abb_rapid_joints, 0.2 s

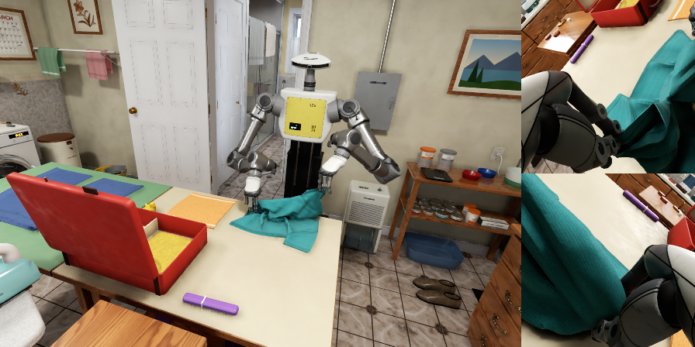R joints 24 22 -39 110 4 -80 44, 624 -116 844, 9 1 -100, 99 12 9, 0, tips 17 39 135, 27 54 136, 7 55 136, -11 47 60. L joints 33 40 -25 127 44 -92 28, 597 186 996, 0 0 -100, -88 48 1, 0, tips 19 -54 131, 29 -60 137, 5 -42 130, -11 -51 131. Torso joints 752. Base. Camera 1653 224 1497, -88 -27 -40, -31 95 4
T_ROB_R: MoveAbsJ [23.6,21.9,-39.0,110.1,4.2,-80.3,43.8], vmax, fine, tool0;
T_ROB_R: g_MoveTo 0.0;
T_ROB_R: Set_thumb [16.6,39.2,134.7];
T_ROB_R: Set_index [26.6,54.1,135.7];
T_ROB_R: Set_middle [7.3,55.0,136.5];
T_ROB_R: Set_ring [-10.8,47.0,60.1];
T_ROB_L: MoveAbsJ [33.3,39.9,-24.9,126.9,44.2,-92.1,28.0], vmax, fine, tool0;
T_ROB_L: g_MoveTo 0.0;
T_ROB_L: Set_thumb [19.4,-53.9,131.2];
T_ROB_L: Set_index [29.3,-60.3,137.4];
T_ROB_L: Set_middle [5.2,-41.8,130.1];
T_ROB_L: Set_ring [-11.5,-51.3,131.4];
Set_torso [751.6];
Set_base [0.0,0.0,0.0];

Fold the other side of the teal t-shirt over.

T_ROB_R: MoveAbsJ [21.7,22.6,-40.5,113.3,2.2,-80.9,44.9], vmax, fine, tool0;
T_ROB_R: Set_thumb [21.1,76.2,116.5];
T_ROB_R: Set_index [19.9,36.5,127.2];
T_ROB_R: Set_middle [4.6,34.9,124.4];
T_ROB_L: MoveAbsJ [32.4,38.9,-26.3,128.2,41.5,-92.5,29.8], vmax, fine, tool0;
T_ROB_L: g_MoveTo 0.3;
T_ROB_L: Set_thumb [21.3,-77.6,117.4];
T_ROB_L: Set_index [19.4,-32.0,124.9];
T_ROB_L: Set_middle [5.7,-41.3,129.2];
T_ROB_L: Set_ring [-11.4,-52.2,131.5];
